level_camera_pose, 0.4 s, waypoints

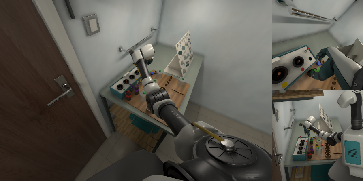R 79 490 699, 1 100 6, 18 -6 98, 49, tips 15 14 125, 23 78 125, 6 79 125, -10 40 66, -21 39 60. Base. Head -28 45. Camera 623, 2 74 67, 100 -2 0
R520623425501600506518494598049t500500500i500500500m500500500r500500500l500500500 B500500500 E500500

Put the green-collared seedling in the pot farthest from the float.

R528623423501600503540496592035t501506499i500497500m500497499r500501500 B500499500
